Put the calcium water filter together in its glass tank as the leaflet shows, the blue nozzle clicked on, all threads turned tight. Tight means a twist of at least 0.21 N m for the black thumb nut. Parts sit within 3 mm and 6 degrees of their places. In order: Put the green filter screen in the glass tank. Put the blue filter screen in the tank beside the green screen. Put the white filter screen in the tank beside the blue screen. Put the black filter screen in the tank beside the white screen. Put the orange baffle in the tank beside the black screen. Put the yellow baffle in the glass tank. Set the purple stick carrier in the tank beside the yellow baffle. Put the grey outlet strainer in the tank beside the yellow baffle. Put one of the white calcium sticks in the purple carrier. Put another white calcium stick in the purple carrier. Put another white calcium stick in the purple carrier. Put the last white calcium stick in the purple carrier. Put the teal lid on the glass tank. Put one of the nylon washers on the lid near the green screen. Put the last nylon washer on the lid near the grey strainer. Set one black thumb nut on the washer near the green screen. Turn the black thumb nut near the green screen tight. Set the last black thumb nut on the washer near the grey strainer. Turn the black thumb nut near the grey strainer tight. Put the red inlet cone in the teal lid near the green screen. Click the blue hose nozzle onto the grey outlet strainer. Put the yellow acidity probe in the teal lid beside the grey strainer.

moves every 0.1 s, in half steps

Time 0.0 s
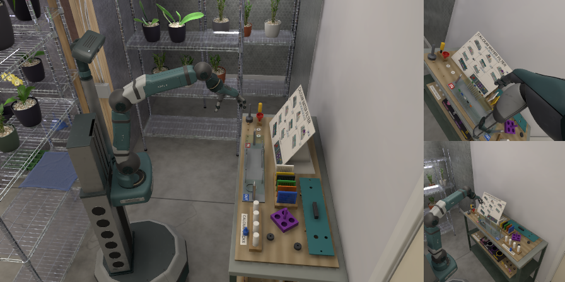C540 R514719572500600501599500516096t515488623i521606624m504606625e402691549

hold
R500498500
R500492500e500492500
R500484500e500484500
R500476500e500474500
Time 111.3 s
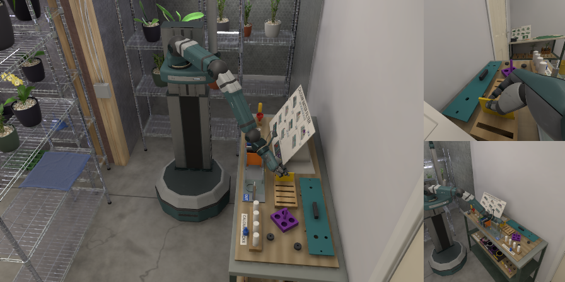C540 R580789540576565490489498401000t515538624i516554626m507544569e501697624

R500466500
R500456500
R498460500
R500474500
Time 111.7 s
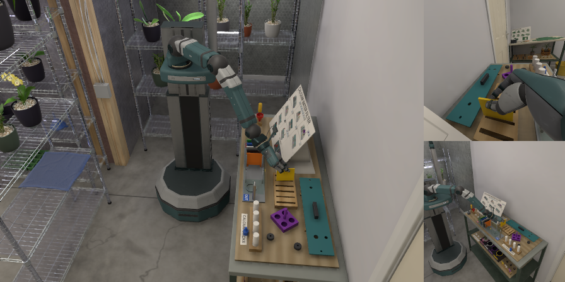C540 R580782540576565490489498401000t515538624i516554626m507544568e501690624

R500490500
hold
hold
R500478500
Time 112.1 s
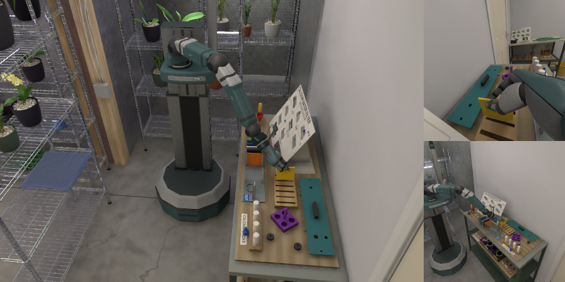C540 R580780540576565490489498401000t515538624i516554626m507544568e501689624

R498452500
R486424500500500502500
R468416501502502504500
R442428503502502508500
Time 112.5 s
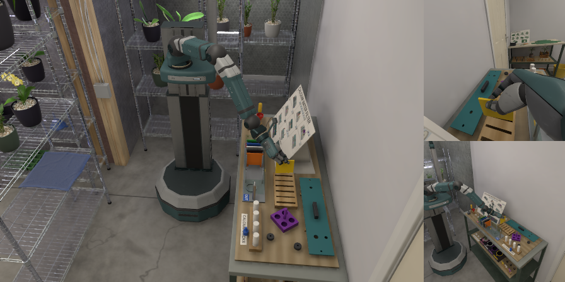C540 R577767539575566490488498401000t515538624i516554626m507544568e499676625

R420452504502504512500
R406468504504504516500
R404476504504504516500t502505499i501495499
R410480504504504514500
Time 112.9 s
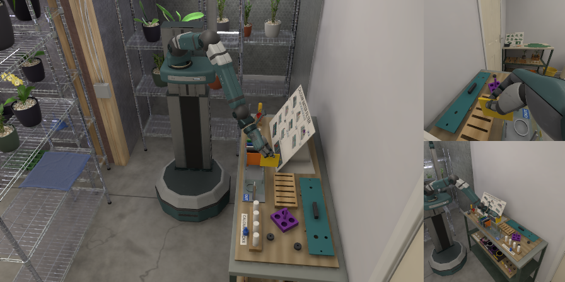C540 R558759540568573489485498401000t515538624i516554626m507544568e491660625

R422490502504504512500
R448508501504504508500
R472526499
R488522500502500502500
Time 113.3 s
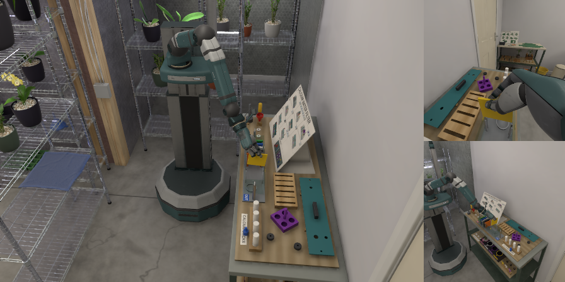C540 R547760541563576489483500402000t516538625i517554626m507544568e487656625

R496510500
hold
hold
hold
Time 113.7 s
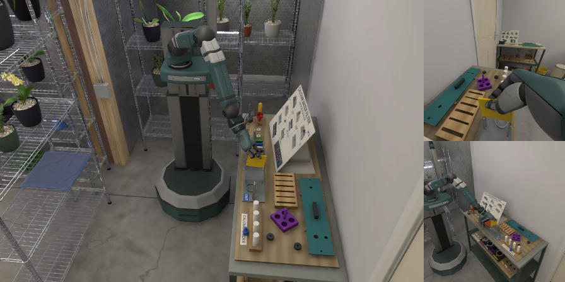C540 R546762541563577489483500402000t516538625i517554626m507544568e487656625

hold
hold
R498500500498500500500
R494504500496500498500
R492508500494500498500
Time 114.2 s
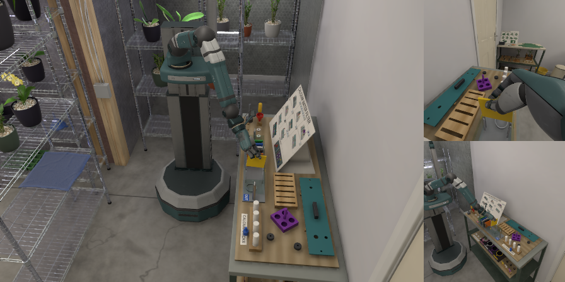C540 R546762541563577488483499401000t516538625i517554626m507544568e487657624

R494510498
R498510498
R502508498
R506504500500500498500
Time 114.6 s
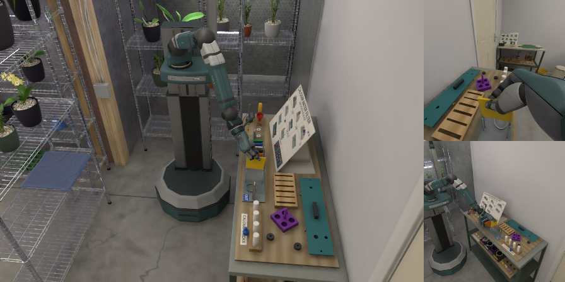C540 R545764540564576487483497402000t516538625i517554626m507544568e487658624

R506502500
hold
R500502500
R498502500
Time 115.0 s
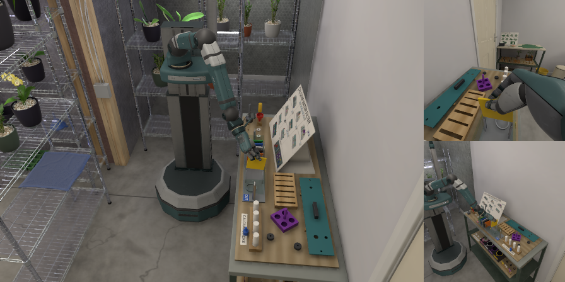C540 R546764540564576486483497402000t516538625i517554626m507544568e487659623

R498506500
R498508500
R498510500
R498510500
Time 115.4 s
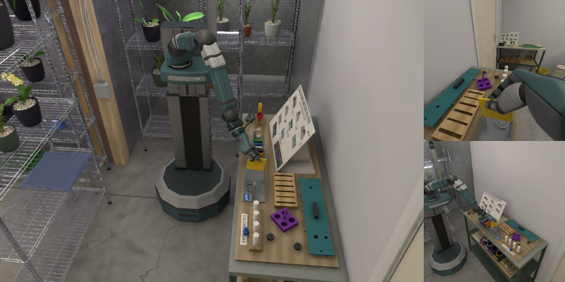C540 R546766540564576486483497402000t516538625i517554626m507544568e487660623

R496512500
R496512502
R496510502500500500500
R494510502
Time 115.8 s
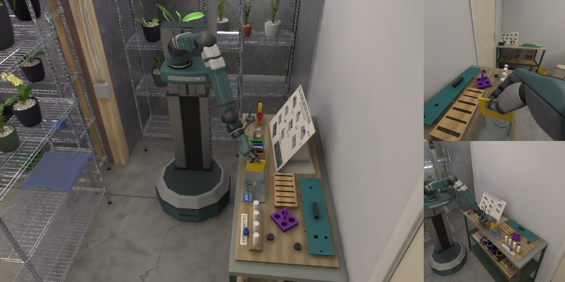C540 R545768540564576486482497402000t516538625i517554626m507544568e488662622

hold
hold
R500500500
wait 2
R498504500
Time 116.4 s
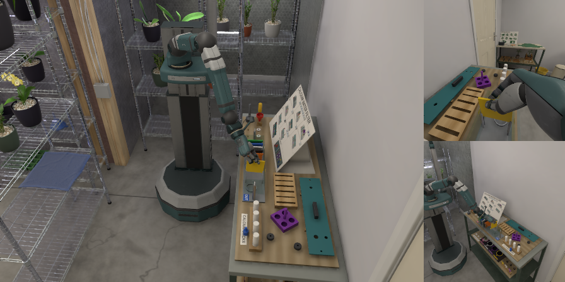C540 R545769540564576486482497402000t516538625i517554626m507544568e488662622

R496514500
R494520500
R496520500
R498530500
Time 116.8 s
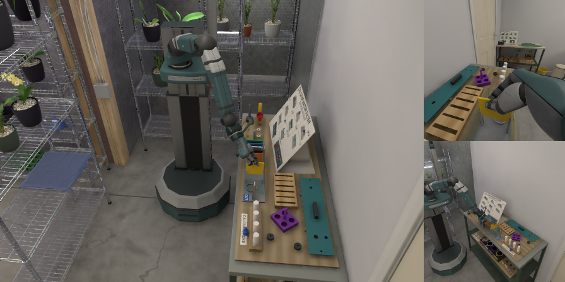C540 R544773540564576486482497402000t516538625i517554626m507544568e488665621

R498546500498500500500
R498552500
R498546500
R500530500500500500500
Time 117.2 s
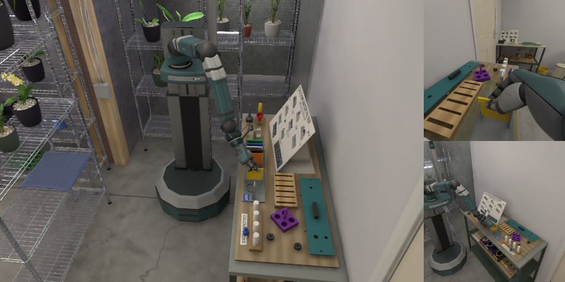C540 R544782540564576486482496402000t516538625i517554626m507544568e489672619

R498520502
R498514500
R498514500
R500510498t500502499i500498499
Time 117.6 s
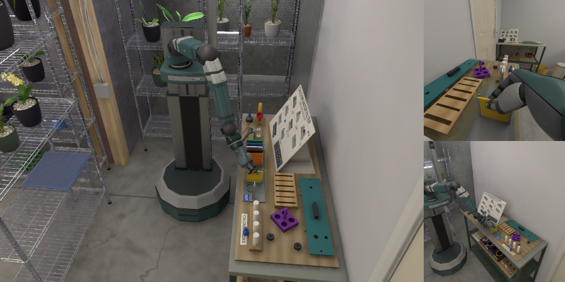C540 R544786540564576486482496402000t516538625i517554626m507544568e489676618

Rt500499500i500501500
Rt500497500i500503500
R498500500t500495500i500505500
hold
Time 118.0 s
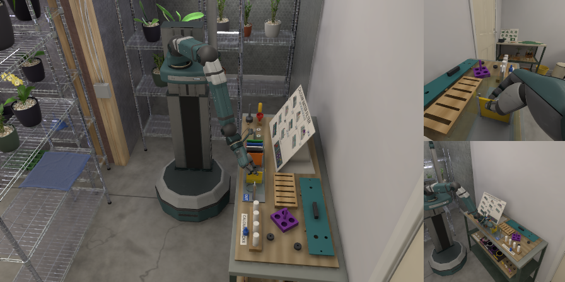C540 R544787540564576486482496402000t515535625i517556626m507544568e489676618

Rt500499500i499504500m500500502
Rt500501500i499501500
Rm500500502
Rm500500502
Rm500500502
Rm500500502
Rm500500502
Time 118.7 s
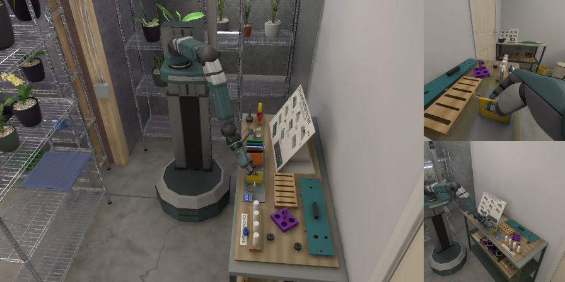C540 R544787540564576486482496402002t515534625i516559626m507544572e489676618

R500500498
Rm500500502
hold
hold
R498486500
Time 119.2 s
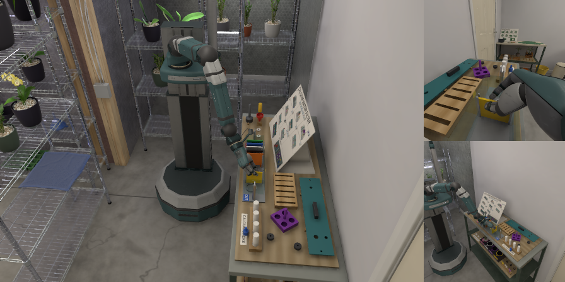C540 R544787540564576486482496402002t515534625i516559626m507544574e489677618

R500474500
R500470500
R500474502
R500474502
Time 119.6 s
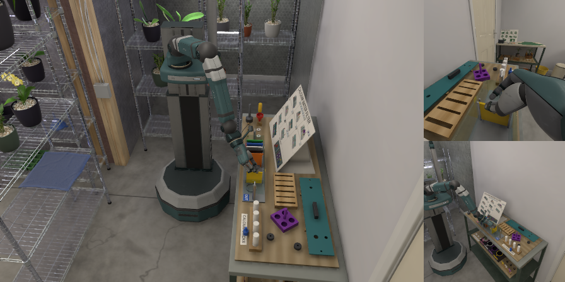C540 R544782540564576486482496402002t515534625i516559626m507544574e489672619

R500470500
R500468500
R500468500
R500480500
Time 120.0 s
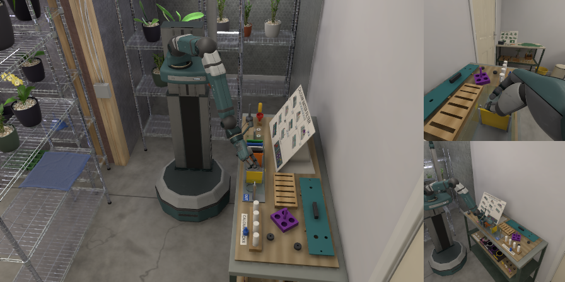C540 R544776540564576486482496402002t515534625i516559626m507544574e488667620

R500492500
hold
hold
Rt500499500i500502500
Rt499490502i500513502m499501511
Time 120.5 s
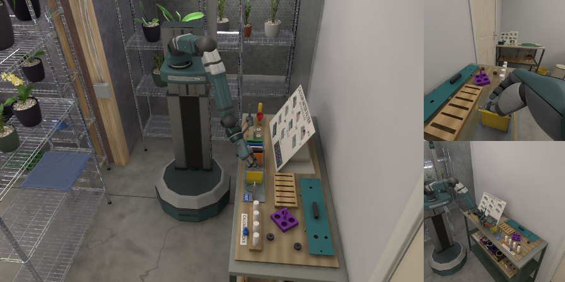C540 R544774540564576486482496402003t515534625i516560626m507544575e488666620

Rt499473502i502530502m498510532
Rt500460500i502539499m496538547
Rt501462497i505534496m498559539
Rt501476496m500547520
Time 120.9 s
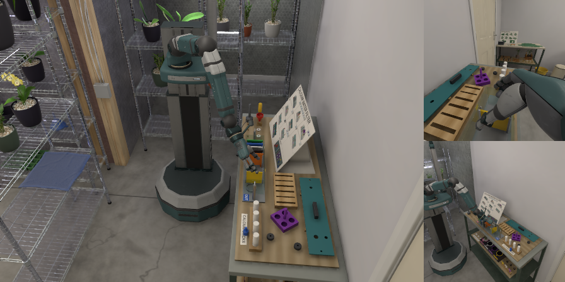C540 R544774540564576486482496402084t515495625i519601626m503586625e488666620

Rt500489497m501528503
Rm501513500
Ri501501500m500508500
hold
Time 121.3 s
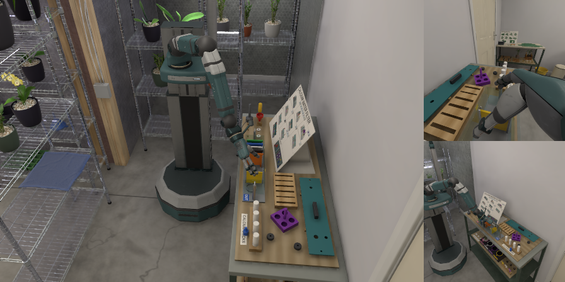C540 R544775540564576486482496402096t515488623i521606624m504605626e488666620

hold
hold
R509494524500494506500t500516501i500488501m500488500
R519488548498486510500
R530480575496478516500t500514501i500486501m500489500
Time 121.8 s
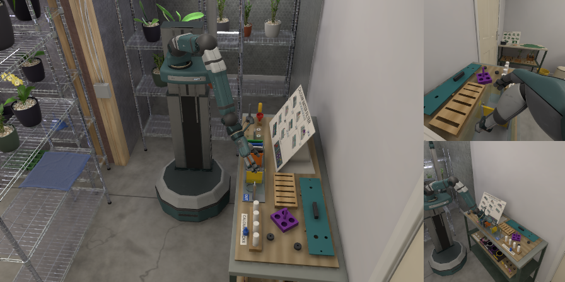C540 R546773545562578488487495401082t515499625i521596626m504598625e489663622

R538478593496472520500t500511500i500489500m500488500
R544478603496468520500t500513500i500488500m500488500
R544478605496468520500t500512500i500489500m500488500
R544478605496466520500t500511500i500489500m500488500
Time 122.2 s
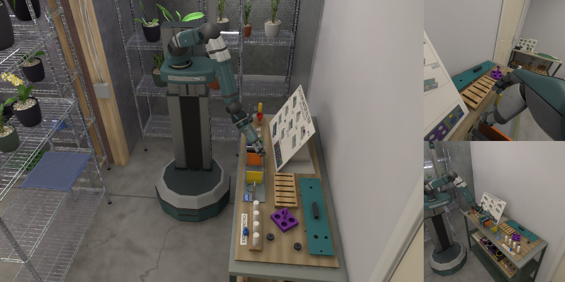C540 R552770562553585496506491401059t515511625i521584626m504586626e493653631

R546478603496466520500t500509500i500488500m500488500
R546478603494466518500t500509500i500488500m500488500
R544478601494466518500t500508500i500494500m500493500
R542478601494464518500t500503500i500495500m500494500
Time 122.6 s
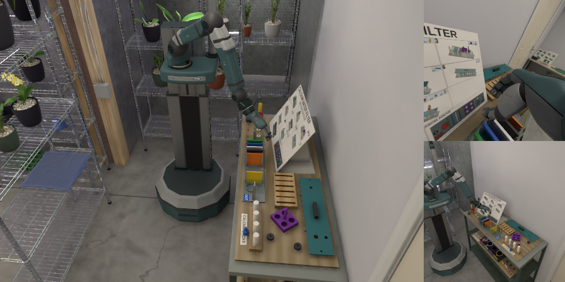C540 R561765586539592504534489407032t515523625i521570626m504571626e497645641

R542480599494464518500t500503500m500496500
R542480597494466516500t500503499i500495499m500497499
R542480595494466514500t500501500i500498500m500499500
R540482595492464514500t500501500i500500499
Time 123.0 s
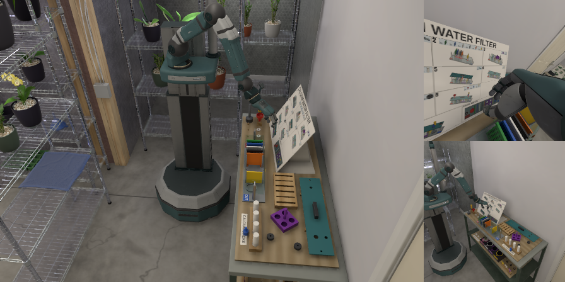C540 R568761606527596507557490419024t515527624i521565625m504567625e499639651

R540480595492464514500i500501500
R540480595492464514500
R538482595492464514500
R538482593492464512500
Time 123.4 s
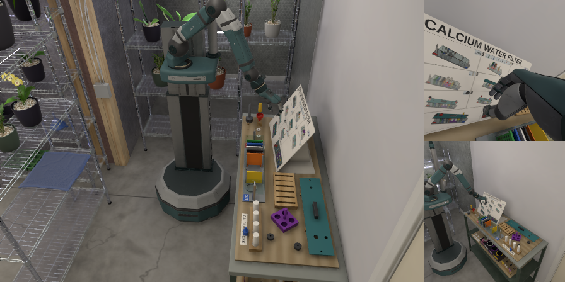C540 R575758622516598506575492435025t515526625i521567625m504567626e501635661

R538482593492464512500
R538482593492464512500
R536482591492466510500
R530484579492470508500
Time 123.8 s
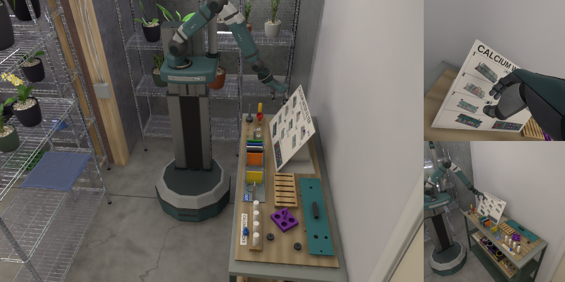C540 R583754643506600502591496460025t515526625i521567625m504567626e502632669

R523488563494476506500
R513494538498486504500
R506498516
hold
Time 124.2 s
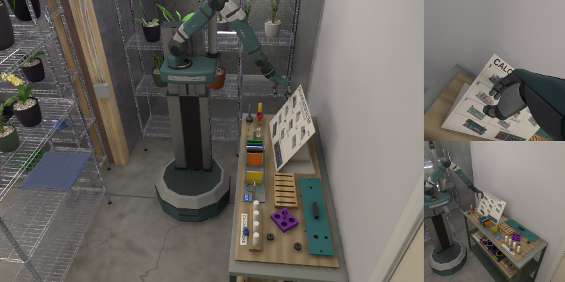C540 R586752651502600499595498470025t515526625i521567625m504567626e503632673

R500500500500500500500
hold
hold
B503500500
B509500500
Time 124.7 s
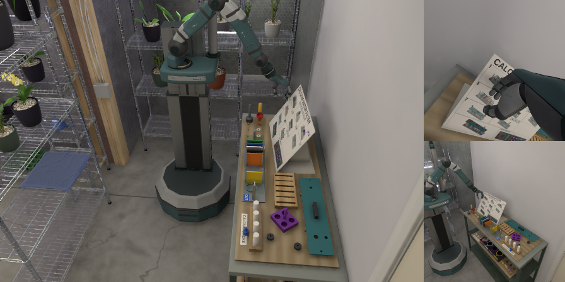C540 R586752651502600499595498470025t515526625i521567625m504567626e503632673

B517500500
B525500500
B531500500
B537500500
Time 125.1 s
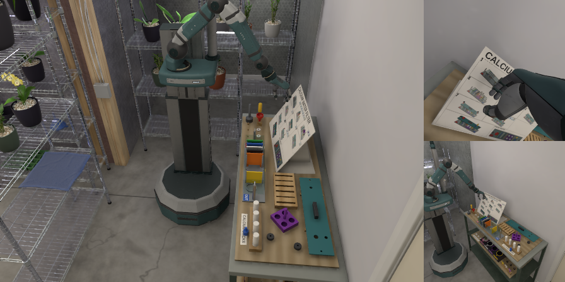C540 R585752642502600499595498470025t515526625i521567625m504567626e502632663

B543500500
B549500500
B554500500
B560500500
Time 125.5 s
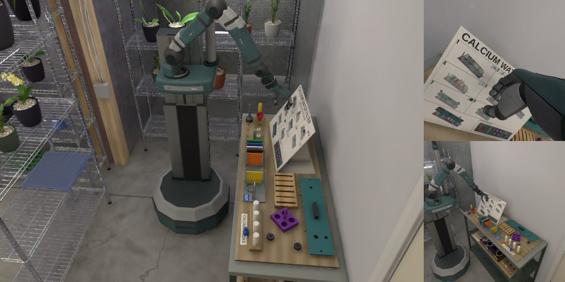C540 R583752625502600499595498470025t515526625i521567625m504567626e500632644

B564500500
B567500500
B570500500
B573500500
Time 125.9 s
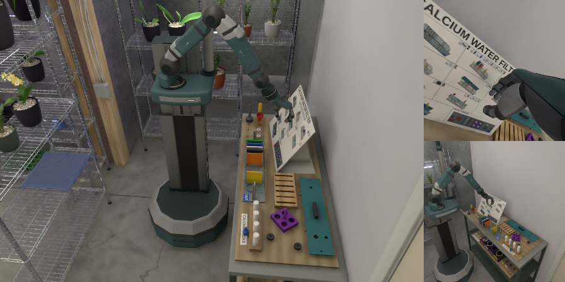C540 R580752594502600499595498470025t515526625i521567625m504567626e498632616

B575500500
B575500500
B576500500
B576500500
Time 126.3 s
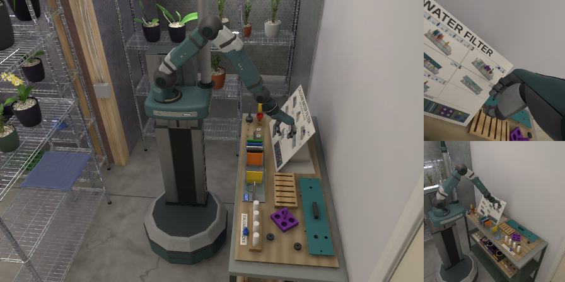C540 R577752563502600499595498470025t515526625i521567625m504567626e495632585

B575500500
B573500500
B571500500
B568500500
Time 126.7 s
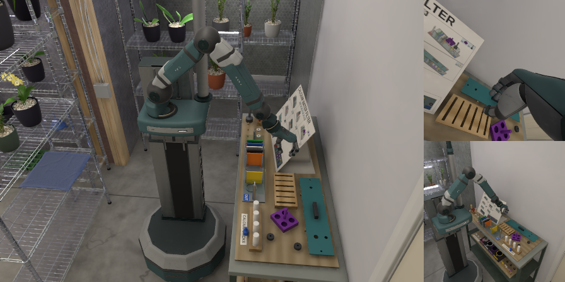C540 R575752536502600499595498470025t515526625i521567625m504567626e492632554

B564500500
B561500500
R500498502 B556500500
B550500500
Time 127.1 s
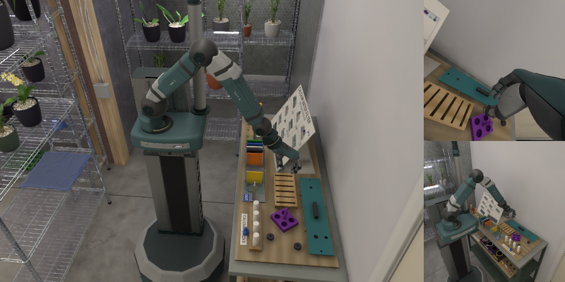C540 R572752507502600499595498470025t515526625i521567625m504567626e490632529

B545500500
B539500500
B532500500
B526500500
